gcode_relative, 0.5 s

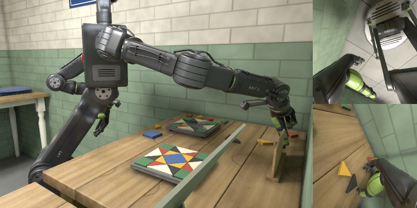R 625 -410 850, 30 -23 -93, 62 78 1, 62, tips 15 8 124, 24 86 125, 6 85 126, -10 40 66, -21 39 60. L -62 192 755, -86 -22 -46, -38 -32 87, 96, tips 15 12 123, 21 -106 124, 4 -106 125, -13 -107 122, -28 -104 102. Base. Camera -24 -1025 1135, 25 94 -21, 97 -26 0

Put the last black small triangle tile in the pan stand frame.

T1 G91 G1 X-5.9 Y-2.3 Z20.8 A4.3 B-1.0 C-15.8 S34.7
T1 M100 (thumb) 0.1 5.3 0.1
T1 M100 (index) 0.0 -9.0 0.1
T1 M100 (middle) 0.0 -7.1 0.1
